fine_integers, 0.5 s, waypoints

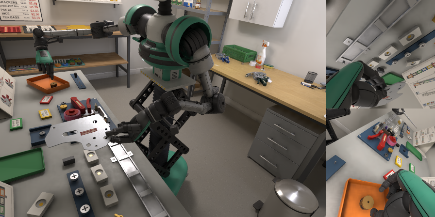R 504 -360 65, 0 -1 -100, 1 100 -1, 25, tips 15 20 124, 15 75 126, 6 44 74, -10 41 65, -22 40 58. L 431 349 127, 98 -16 9, -6 19 98, 0, tips 15 -42 124, 22 -53 125, 6 -53 125, -10 -43 56, -22 -42 51. Base. Camera 598 837 537, -52 -69 -51, -83 55 10
50432,-35975,6497,-88,-31406,225,2451,1507,1966,12443,1501,7463,12571,637,4371,7353,-996,4056,6452,-2189,3972,5801,43096,34939,12658,10975,11154,9915,0,1492,-4215,12404,2172,-5322,12461,645,-5325,12525,-980,-4328,5573,-2203,-4184,5079,0,0,0

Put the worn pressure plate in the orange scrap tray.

49533,-31528,9295,156,-31427,129,1183,1513,2945,12298,1555,6373,12435,574,4373,7328,-993,4048,6473,-2085,3885,5827,43077,34935,12704,10944,11137,9918,0,2394,-8596,9509,1895,-3440,11537,381,-3147,11218,-989,-4351,5557,-2171,-4185,5079,22,1,3
